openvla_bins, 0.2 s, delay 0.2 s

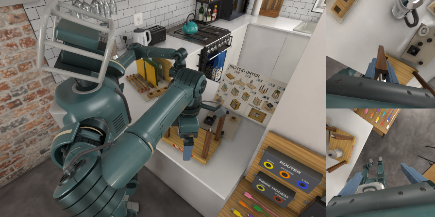R 64 97 596, 0 76 65, 4 65 -76, 110. L 92 -126 1166, 0 76 65, 93 24 -28, 24. Base. Camera 899, 0 -76 -65

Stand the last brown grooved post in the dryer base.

128 128 128 128 128 128 255 133 147 116 127 141 139 0 128 128 128
